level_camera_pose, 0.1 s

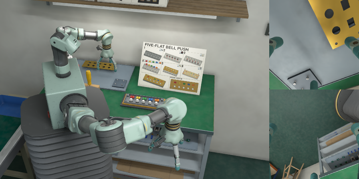R 147 977 872, 0 100 0, -30 0 96, 142, tips 0 -82 147, 71 41 147, -71 41 147. L -185 1178 1848, 1 100 0, 20 0 98, 125, tips 0 70 147, 61 -36 147, -61 -36 147. Base. Camera 1254, 0 60 80, 100 0 0
R537744468500600500470500596142t500500500i500500500m500500500 L454795712501600500520500598125t500500500i500500500m500500500 B500500500

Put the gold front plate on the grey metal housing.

L442795725500600499520501598126
